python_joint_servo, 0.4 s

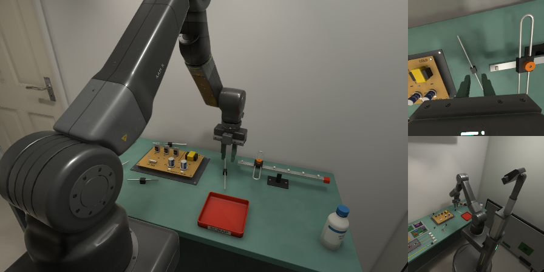R joints 8 59 80 0 42 -3, 588 -143 76, 0 0 -100, -9 -100 0, 26. Torso joints 453. Base. Camera -127 -263 549, 84 26 -47, 30 -95 3
arm.servo_j([0.144, 1.023, 1.395, -0.001, 0.726, -0.054])
arm.gripper.move(0.026)
torso.move(0.453)
base.move(0.000, 0.000, 0.000)

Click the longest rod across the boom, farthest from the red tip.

arm.servo_j([0.132, 1.072, 1.400, 0.003, 0.667, -0.317])
